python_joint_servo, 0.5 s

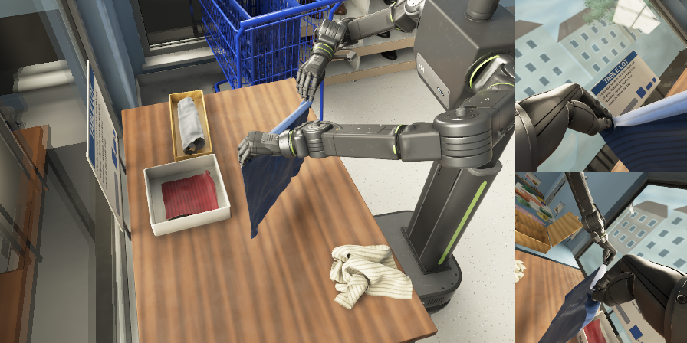R joints 39 41 -38 131 52 -56 14, 465 -34 1167, 31 39 -87, 52 69 50, 0, tips 11 31 105, 16 40 105, 3 41 107, -10 38 103, -23 40 92. L joints 111 41 -129 95 3 -24 112, 683 152 1165, 54 -20 -82, -77 28 -57, 0, tips 14 -31 105, 21 -38 104, 5 -39 106, -11 -38 103, -24 -40 92. Torso joints 841. Base. Camera 760 883 1906, -10 -67 -74, -98 18 -3
right.servo_j([0.689, 0.719, -0.662, 2.293, 0.911, -0.984, 0.249])
right.gripper.move(0.000)
right.move_thumb(0.011, 0.031, 0.105)
right.move_index(0.016, 0.040, 0.105)
right.move_middle(0.003, 0.041, 0.107)
right.move_ring(-0.010, 0.038, 0.103)
right.move_little(-0.023, 0.040, 0.092)
left.servo_j([1.937, 0.721, -2.246, 1.657, 0.051, -0.421, 1.946])
left.gripper.move(0.000)
left.move_thumb(0.014, -0.031, 0.105)
left.move_index(0.021, -0.038, 0.104)
left.move_middle(0.005, -0.039, 0.106)
left.move_ring(-0.011, -0.038, 0.103)
left.move_little(-0.024, -0.040, 0.092)
torso.move(0.841)
base.move(0.000, 0.000, 0.000)

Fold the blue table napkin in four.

right.servo_j([0.688, 0.720, -0.662, 2.295, 0.911, -0.987, 0.251])
right.move_thumb(0.015, 0.053, 0.095)
right.move_index(0.016, 0.028, 0.100)
right.move_middle(0.004, 0.032, 0.102)
right.move_ring(-0.010, 0.039, 0.102)
left.servo_j([1.933, 0.720, -2.244, 1.654, 0.046, -0.420, 1.947])
left.move_thumb(0.015, -0.052, 0.096)
left.move_index(0.016, -0.030, 0.100)
left.move_middle(0.004, -0.032, 0.102)
left.move_little(-0.023, -0.041, 0.092)
base.move(0.003, 0.032, -0.188)
